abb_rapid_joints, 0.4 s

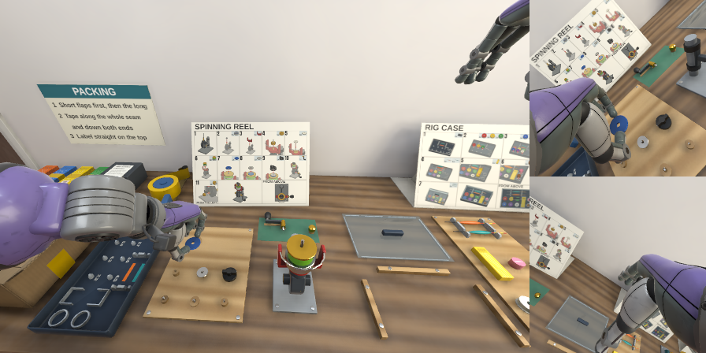R joints 138 58 -65 87 -100 100 -153, 530 -325 458, 0 0 -100, 100 0 0, 96, tips 15 -12 123, 21 106 124, 4 106 125, -13 107 122. L joints 130 65 -113 133 51 -59 66, 454 176 143, 0 0 -100, -97 25 0, 15, tips 18 -25 107, 18 -66 108, 6 -44 66, -10 -41 59. Torso joints 415. Base. Head 3 34. Camera 180 4 514, 82 4 -56, 5 -100 0
T_ROB_R: MoveAbsJ [137.5,57.7,-64.5,87.4,-99.7,100.4,-153.2], vmax, fine, tool0;
T_ROB_R: g_MoveTo 96.0;
T_ROB_R: Set_thumb [15.0,-12.0,123.1];
T_ROB_R: Set_index [21.1,105.6,124.2];
T_ROB_R: Set_middle [4.0,106.3,125.3];
T_ROB_R: Set_ring [-12.5,106.7,121.6];
T_ROB_L: MoveAbsJ [129.8,65.3,-112.9,133.4,51.3,-58.6,66.2], vmax, fine, tool0;
T_ROB_L: g_MoveTo 15.0;
T_ROB_L: Set_thumb [17.6,-25.1,107.0];
T_ROB_L: Set_index [17.7,-66.4,107.9];
T_ROB_L: Set_middle [6.2,-43.8,66.1];
T_ROB_L: Set_ring [-9.9,-41.3,58.8];
Set_torso [415.3];
Set_base [0.0,0.0,0.0];
Set_head [2.9,34.4];

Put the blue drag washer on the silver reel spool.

T_ROB_R: MoveAbsJ [137.4,57.8,-64.5,87.4,-99.6,100.4,-153.2], vmax, fine, tool0;
T_ROB_L: MoveAbsJ [136.1,51.4,-104.4,134.7,62.6,-70.0,75.6], vmax, fine, tool0;
T_ROB_L: g_MoveTo 0.3;
T_ROB_L: Set_thumb [17.0,-26.5,105.3];
T_ROB_L: Set_index [18.1,-62.2,106.1];
T_ROB_L: Set_middle [6.2,-43.8,66.9];
Set_base [0.0,0.2,0.0];
Set_head [2.9,34.5];
